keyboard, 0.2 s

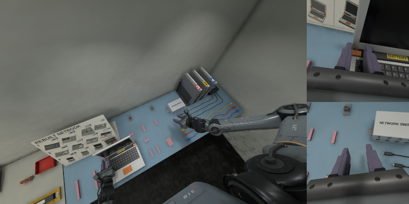R 182 764 255, -48 74 47, 71 1 70, 38. L -341 847 -36, -40 50 77, 89 0 46, 29. Base. Camera 900, 0 89 46, 100 0 0

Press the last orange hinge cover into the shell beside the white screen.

L> d4 r11 s9
